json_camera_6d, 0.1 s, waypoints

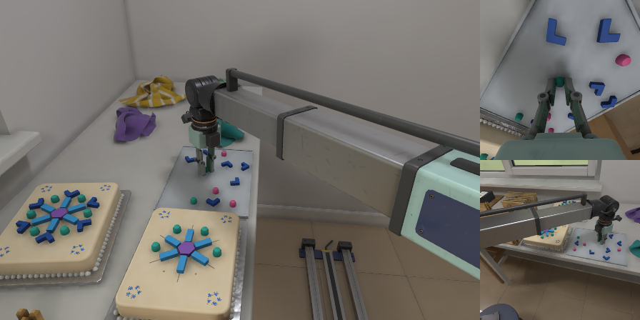R -97 23 916, -3 84 54, 76 -33 56, 16. Base. Camera 538, 3 -84 -54
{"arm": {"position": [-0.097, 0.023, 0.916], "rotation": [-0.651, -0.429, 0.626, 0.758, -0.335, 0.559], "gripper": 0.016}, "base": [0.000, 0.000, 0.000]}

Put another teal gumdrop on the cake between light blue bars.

{"arm": {"position": [-0.096, 0.014, 0.910], "rotation": [-0.651, -0.433, 0.624, 0.758, -0.328, 0.563], "gripper": 0.014}, "base": [0.000, 0.000, 0.000]}
